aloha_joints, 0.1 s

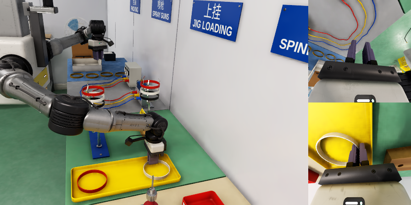R joints 86 49 -105 78 91 -71 -161, 591 -371 18, 0 0 -100, -18 98 0, 6. L joints 98 63 -71 135 112 -105 25, 340 260 289, 0 -1 -100, -77 -64 0, 20. Torso joints 318. Camera 447 -1135 623, 16 90 -41, 99 -15 6
[1.714, 1.098, -1.242, 2.350, 1.950, -1.834, 0.440, 0.22, 1.493, 0.852, -1.840, 1.366, 1.588, -1.238, -2.804, 0.06, 0.318]

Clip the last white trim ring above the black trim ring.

[1.714, 1.099, -1.242, 2.350, 1.950, -1.834, 0.440, 0.22, 1.493, 0.852, -1.840, 1.366, 1.587, -1.238, -2.803, 0.00, 0.318]
